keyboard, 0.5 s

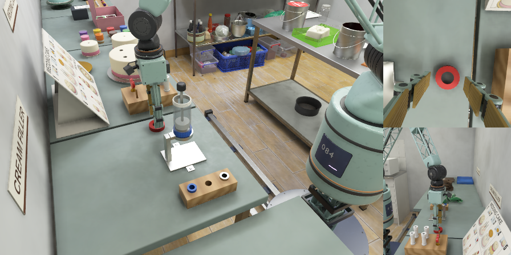R -129 595 808, 1 100 -1, -31 1 95, 78. Camera 652, 0 63 78, 100 -1 0

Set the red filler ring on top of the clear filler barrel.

> a1 f4 w1
